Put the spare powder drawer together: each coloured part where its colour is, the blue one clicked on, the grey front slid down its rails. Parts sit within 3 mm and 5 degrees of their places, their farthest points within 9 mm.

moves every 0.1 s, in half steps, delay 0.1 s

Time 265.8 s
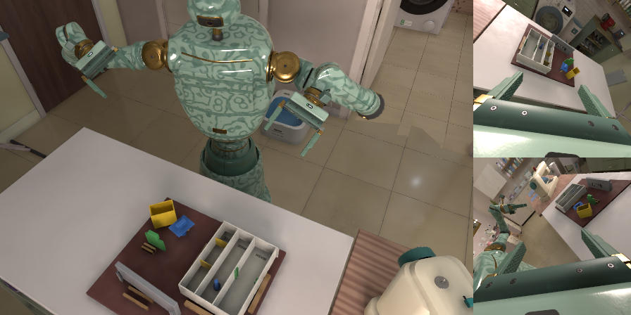C546 R410654474572538442430543442110e348682554 L531669418441553439420465548110e611687481

hold
B501500504
B503501513
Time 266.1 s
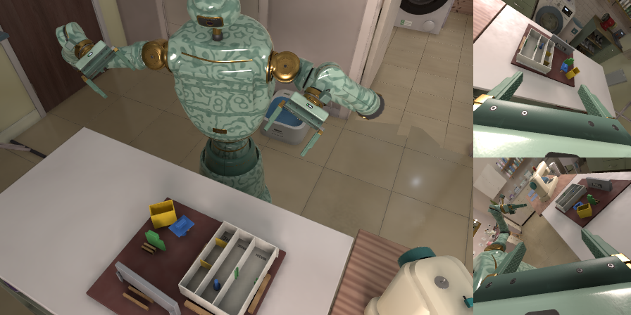C546 R411654474572538442430543442110e348682554 L531669418441553439419465548110e611687481

L500500500 B505502525
R503500499 B507503538
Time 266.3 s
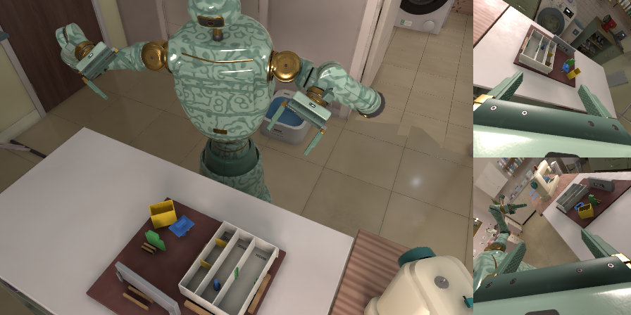C546 R414654470574538445433543440110e349682548 L536669419443553437418465545110e614687484

B509504549
B511505558
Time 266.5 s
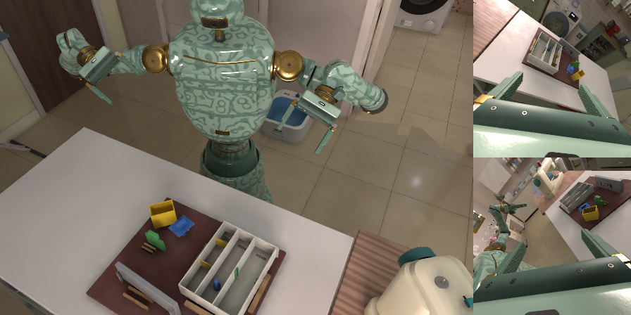C546 R419654464577538448436543436110e349682542 L544669420447553434415465540110e616687488

B513506566
B514507572
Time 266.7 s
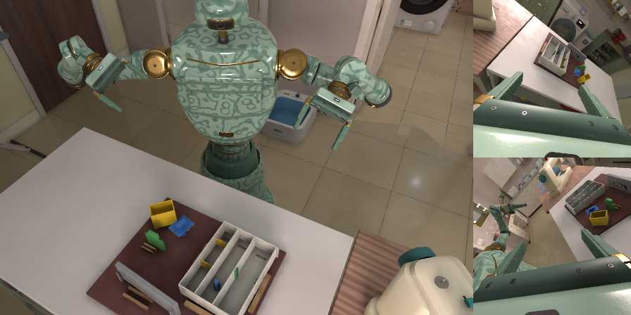C546 R431654453582538458444543429110e353682518 L560669424455553428411465530110e625687502

B514507575
B514506575
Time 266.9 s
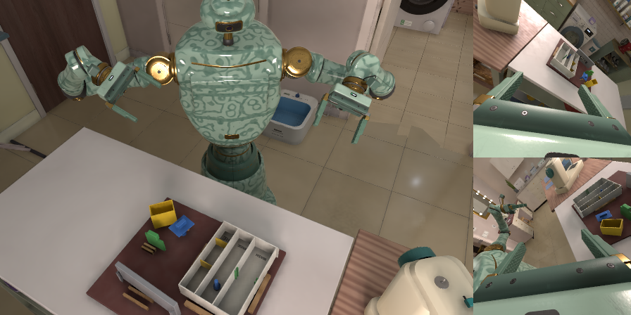C546 R444654443587539468452543423110e359682500 L576670429463553424408465519110e631687514

B514506574
B514506571
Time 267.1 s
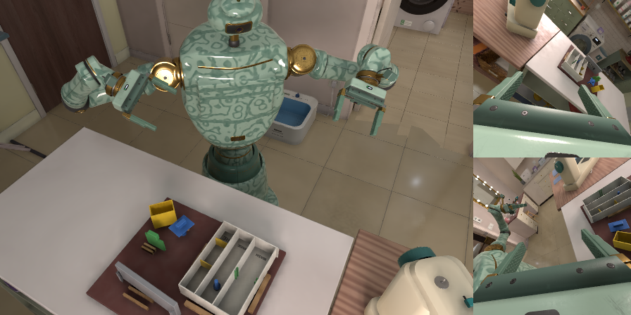C546 R454654437589539475459543419110e362682490 L586669435470553421407465512110e633687521

B512506565
B511505556
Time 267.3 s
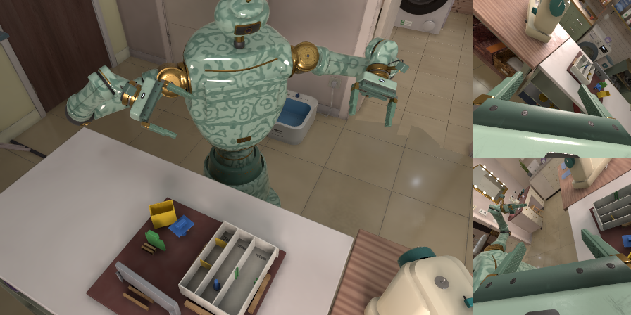C546 R467654431591539485468543415110e371682473 L599670442479553418406465502110e637687533

B509504546
B507503536
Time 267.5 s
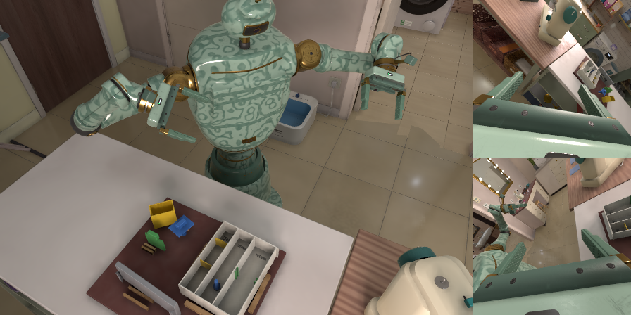C546 R480654426592539494476543413110e382682456 L610669451487553416407465493110e639687548

B505502524
B502501511
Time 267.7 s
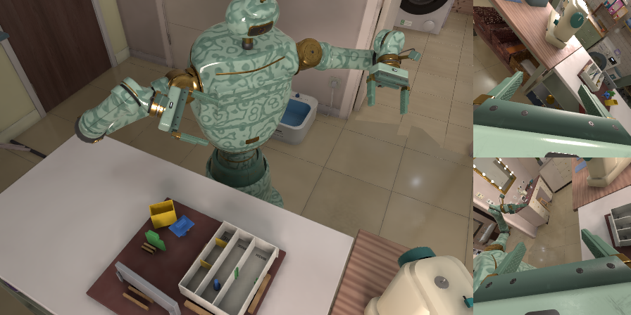C546 R485654425592539498480543412110e387682451 L615670455490553416407465489110e639687553

hold
hold
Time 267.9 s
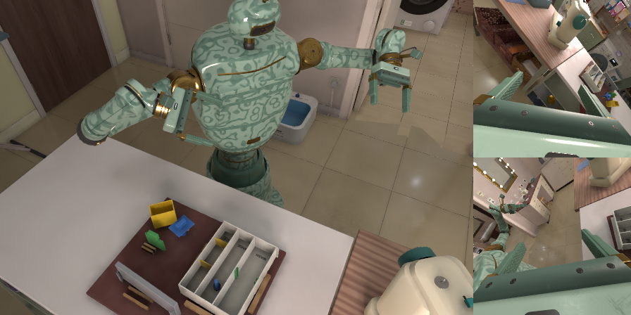C546 R486654425592539498480543412110e387682450 L615670455490553416407465488110e639687553

hold
L502500501
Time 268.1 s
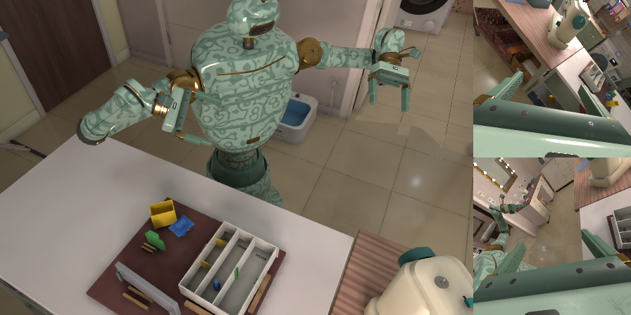C546 R486654425592538498480543412110e387682450 L615669455490553416407465488110e639687553

hold
hold
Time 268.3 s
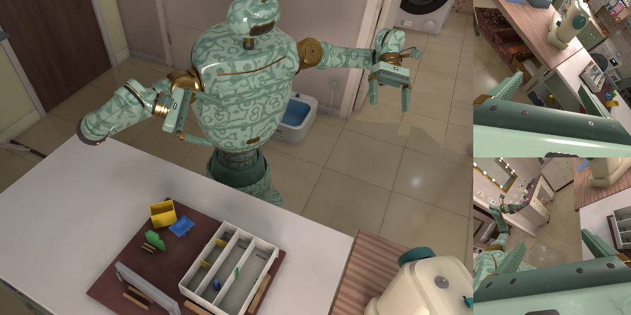C546 R486654425592539498480543412110e387682450 L615670455490553416407465488110e639687553

R485518490500512511484
R469538480503524520500
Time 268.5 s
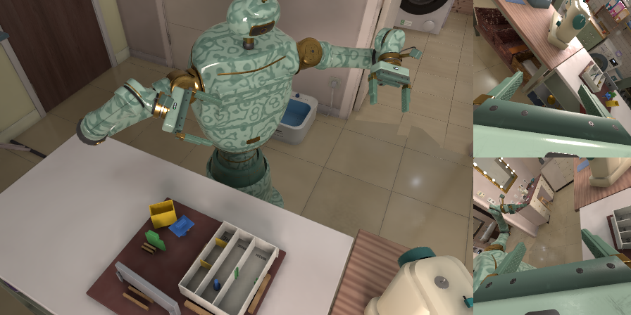C546 R485655425592539497479542412110e387682450 L615669455490553416407465488110e639687553

R455552472503530525500
R447560469503530527500
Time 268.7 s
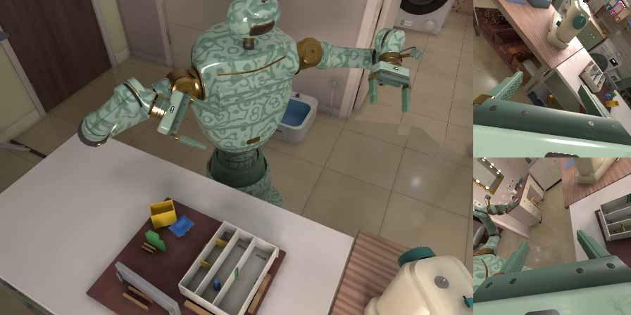C546 R481660422587547488466541415094e387684451 L615669455490553416407465488110e639687553

R444564466503530527500
R444566466503528527500
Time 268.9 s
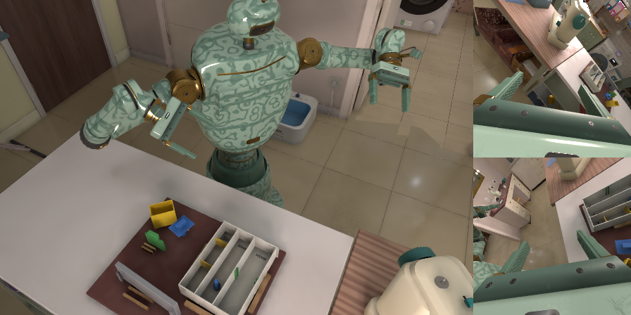C546 R475667418581555479453538420094e387688452 L615669455490553416407465488110e639687553

R442566467501528526500
R442564467503530527500
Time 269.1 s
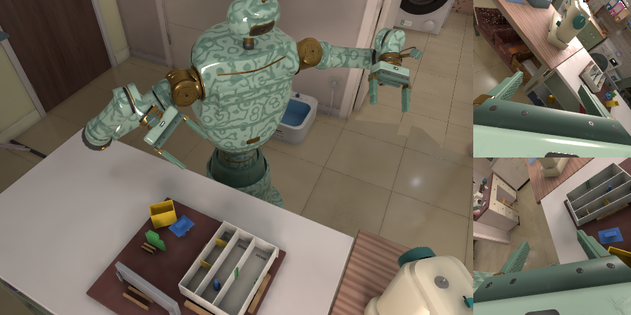C546 R469674414572563472442534426094e387692454 L615669455490553416407465488110e639687553

R441564469503530527500
R441564469503528527500
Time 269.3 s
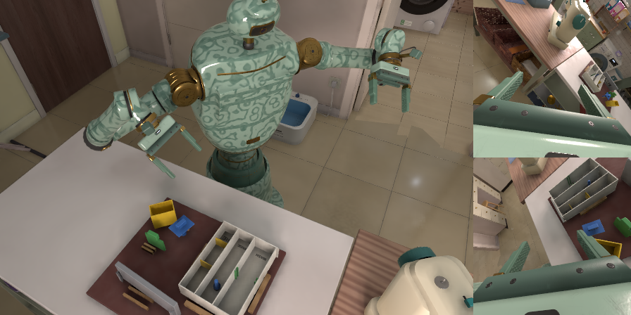C546 R463681411563569465431529434094e386695457 L615669455490553416407465488110e639687553

R439564468503530527500
R441564469503530527500
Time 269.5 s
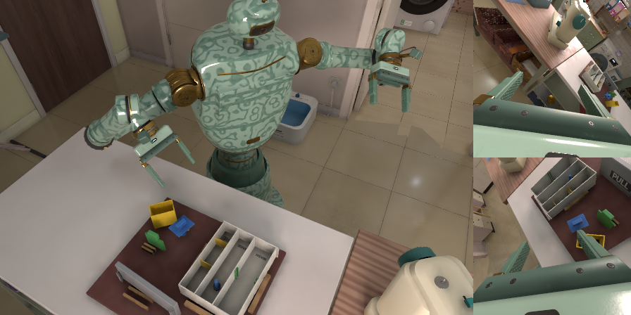C546 R457688407552575459422523442094e386696460 L615669455490553416407465488110e639687553

R444566472503530527500
R450566475503528527500
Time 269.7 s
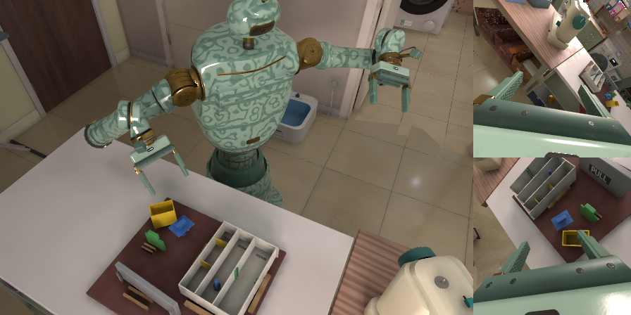C546 R450695404540580455414516452094e385697462 L615669455490553416407465488110e639687553

R460558483501526526500
R472546489500524523500
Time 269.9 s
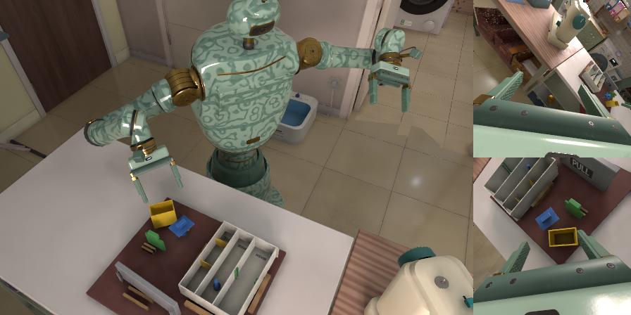C546 R445703401527584452408508462094e384697465 L615669455490553416407465488110e639687553

R487526495501514513500
hold
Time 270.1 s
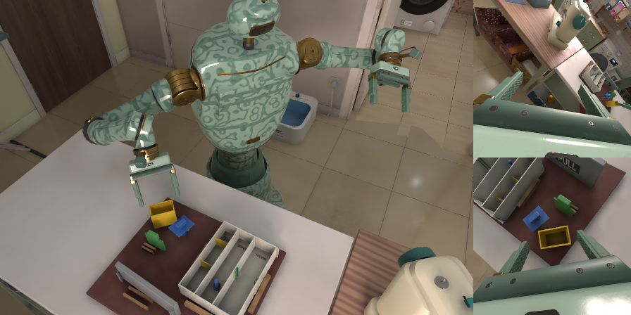C546 R443707400517585451405501469094e383696465 L615669455490553416407465488110e639687553

R499500502
R499500502
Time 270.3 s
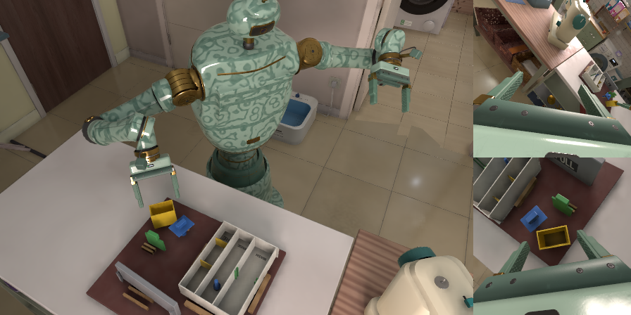C546 R443707400516586451405501470094e383695465 L615669455490553416407465488110e639687553

R500504500
R503520493499502502500
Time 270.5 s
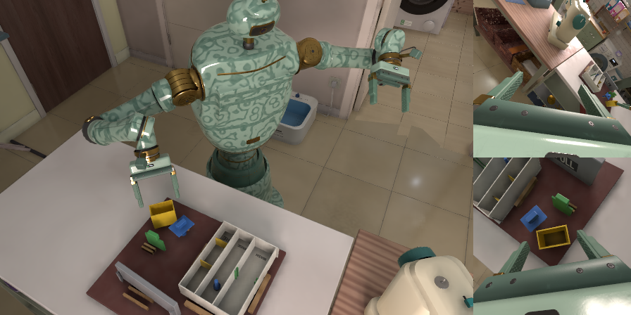C546 R442708400516586451405500470094e383695465 L615669455490553416407465488110e639687553

R506536485
R504536484
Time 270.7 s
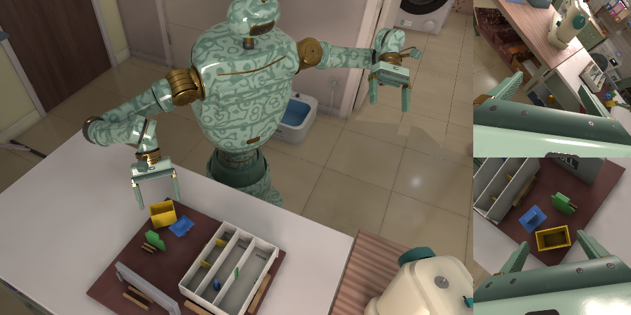C546 R443711399515586451404500471094e383695465 L615669455490553416407465488110e639687553

R502528490
R501514496
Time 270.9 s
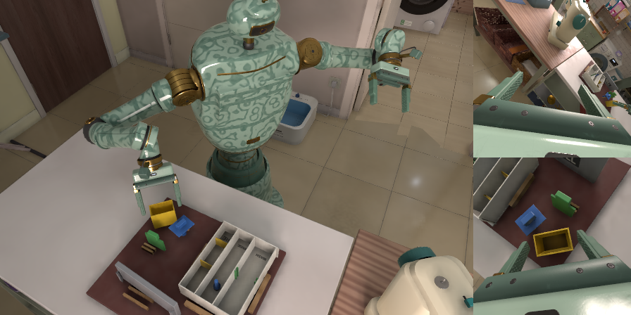C546 R443715397515586451404500471094e383697466 L615669455490553416407465488110e639687553

R500504500500502500500
hold
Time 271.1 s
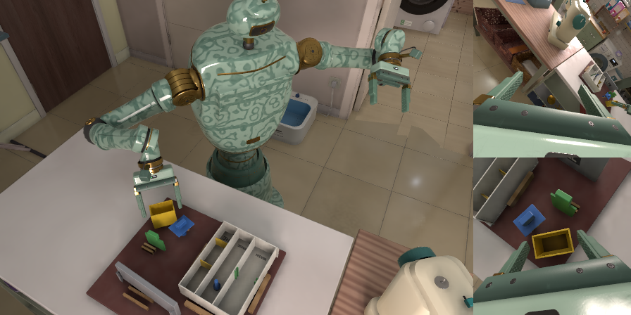C546 R443716397515586451404500471094e383697466 L615669455490553416407465488110e639687553

hold
R500498500500500500460
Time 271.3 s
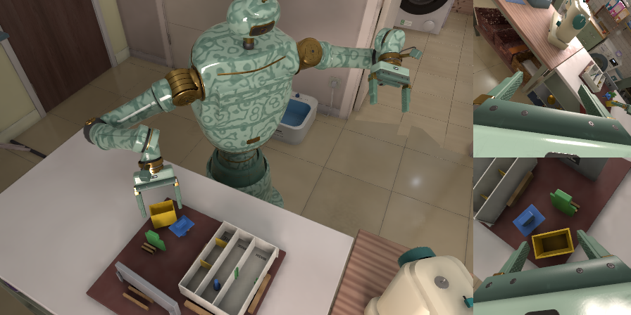C546 R443716397514586451404500471094e383697466 L615669455490553416407465488110e639687553

R500498500500500500460
R500498500498500499460
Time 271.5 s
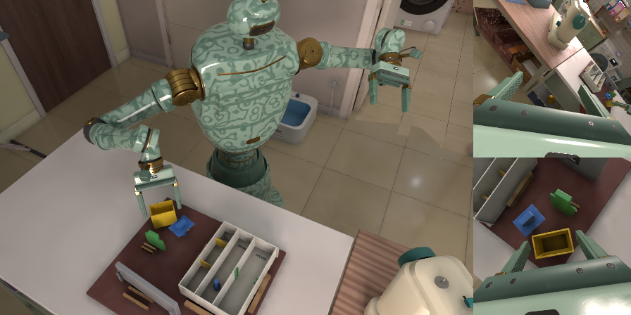C546 R443716397514586451404500472069e383697465 L615669455490553416407465488110e639687553

R499500502498500499490
R499496502500500500490
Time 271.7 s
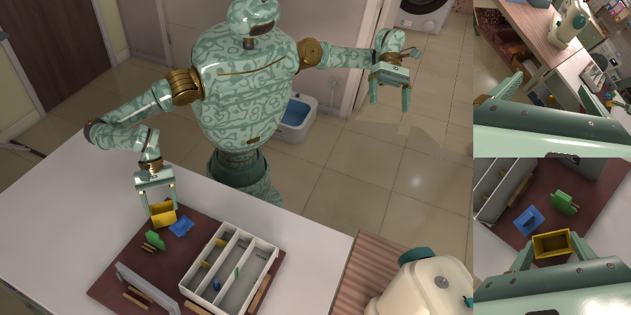C546 R443716397515585450404500472069e383697466 L615669455490553416407465488110e639687553

R500472500502498501490
R503442499500496500500
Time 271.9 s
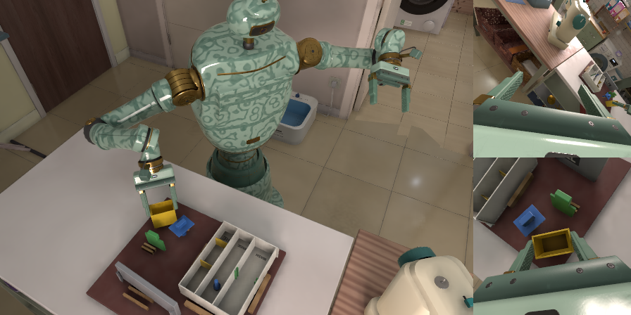C546 R443715397515586450404500471069e383697466 L615669455490553416407465488110e639687553

R507420498500486500500
R513410494500476500500
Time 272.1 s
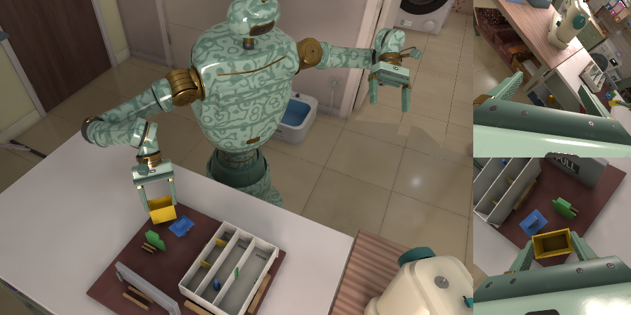C546 R444707397516586451405500469069e383693463 L615669455490553416407465488110e639687553

R526410482500472500500
R542420469500472500500
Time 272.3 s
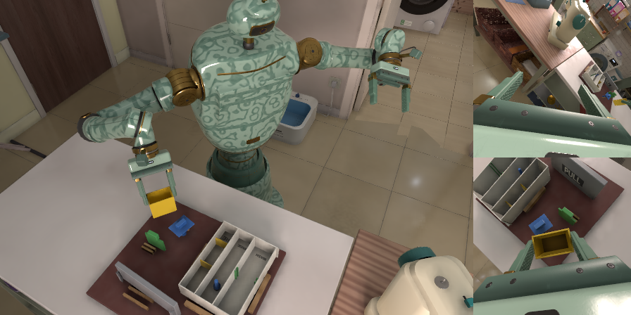C546 R446697396521586453409500459069e383688460 L615669455490553416407465488110e639687553

R558444456500472500500
R567468446498472499500
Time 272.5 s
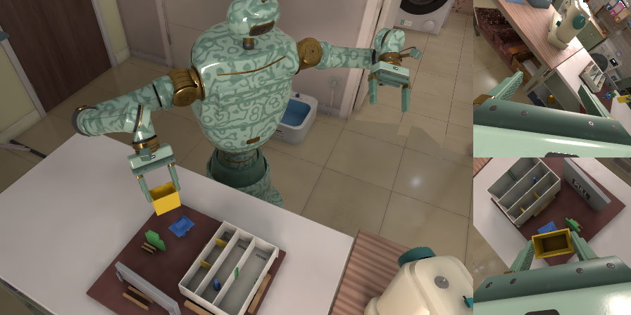C546 R453688390526586457415499447069e385670453 L615669455490553416407465488110e639687553

R573494442499472497500
R576514441499470497500
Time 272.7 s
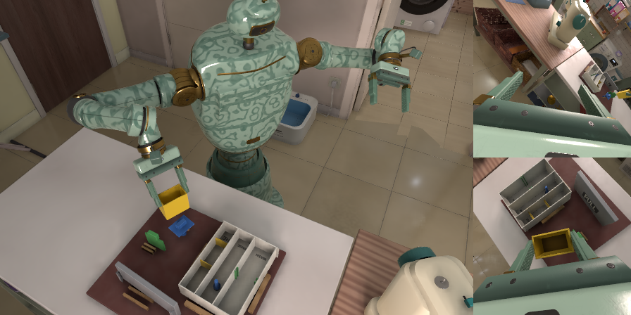C546 R461687384531586460421499439069e389657449 L615669455490553416407465488110e639687553

R574524440499470497500e555442450
R574530440498472499500e563462442
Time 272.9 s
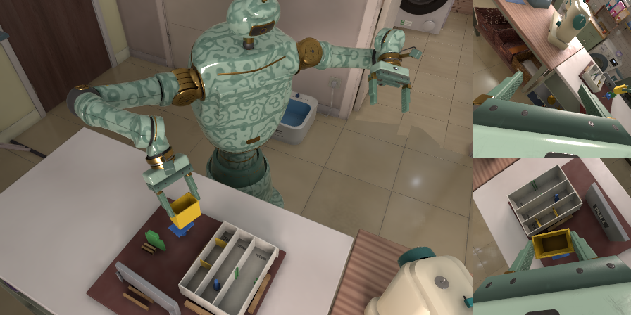C546 R467689379534586462427500432069e392653447 L615669455490553416407465488110e639687553

R571536443498472499500
R564540449499472497500
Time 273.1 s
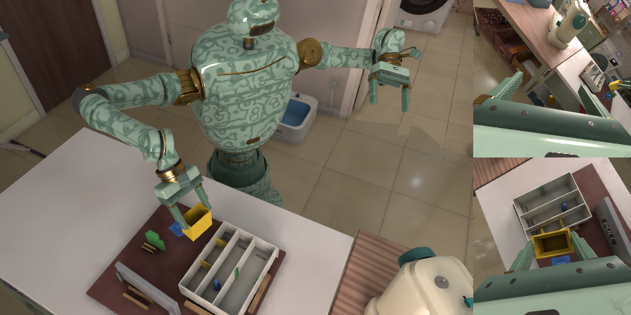C546 R475692373538586466434499425069e399648441 L615669455491553416407465488110e639687553

R545544466499476497500
R524542481498480499500
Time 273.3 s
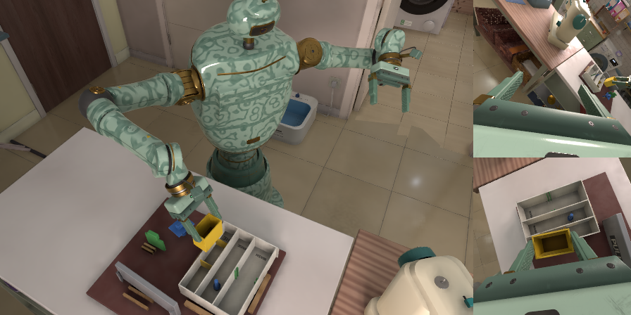C546 R483697367542586471444500417069e408646433 L615670455490553416407465488110e639687553

R509526493
R503510499500496500500
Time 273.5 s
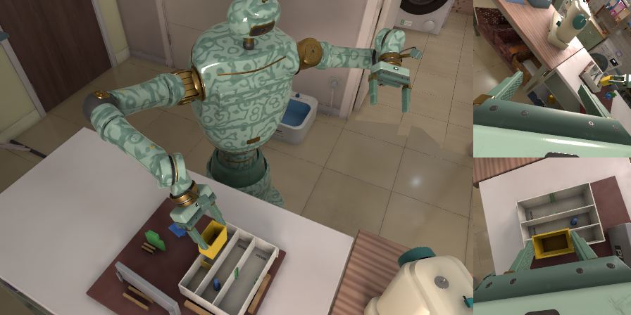C546 R484700366544586473448500415069e409647432 L615670455490553416407465488110e639687553

hold
hold
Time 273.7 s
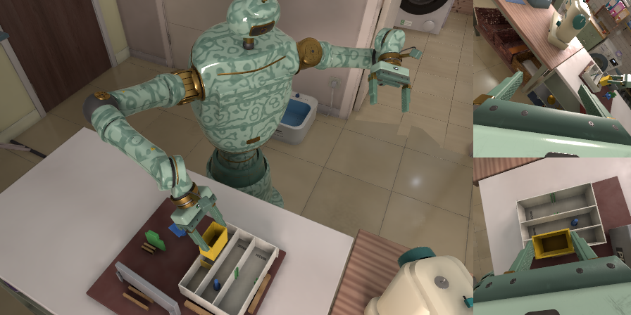C546 R485701366544586473448499414069e409648431 L615669455490553416407465488110e639687553

R497502501
R497506501501502498500
